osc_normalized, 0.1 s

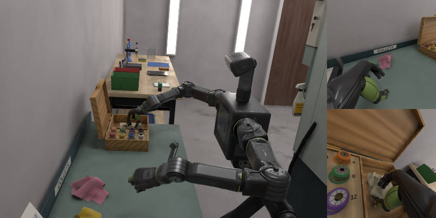R 540 -369 62, 11 -8 -99, 79 -59 14, 32, tips 15 23 124, 24 71 126, 6 70 126, -10 40 66, -21 39 59. L 465 349 145, -1 -57 -82, -99 12 -6, 39, tips 15 -20 124, 23 -74 125, 6 -74 125, -10 -40 66, -21 -39 60. Base. Camera 484 1286 792, -7 -93 -35, -100 5 7

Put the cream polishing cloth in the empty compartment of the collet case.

[0.000, 0.004, -0.035, -0.034, -0.048, 0.024, 0.34, 0.000, 0.000, 0.000, 0.000, 0.000, 0.000, 0.000, 0.000, 0.000, 0.000, 0.000, 0.000, 0.000, 0.000, 0.000, 0.000, 0.000, 0.000, 0.000, 0.000, 0.000, 0.17, 0.000, 0.000, 0.000, 0.000, 0.000, 0.000, 0.000, 0.000, 0.000, 0.000, 0.000, 0.000, 0.000, 0.000, 0.000, 0.000, 0.000, 0.000]
